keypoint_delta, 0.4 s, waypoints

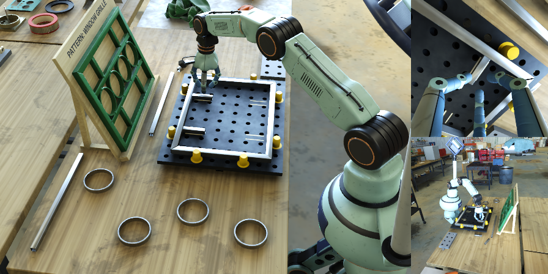R -10 1007 1411, -4 100 -2, 10 2 99, 33, tips 0 -25 147, 21 12 146, -21 12 147. Base. Camera 1098, 0 67 75, 100 1 0

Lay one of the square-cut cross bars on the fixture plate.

R504478505526501499482500504t500500500i500500500m500501500 B500500500
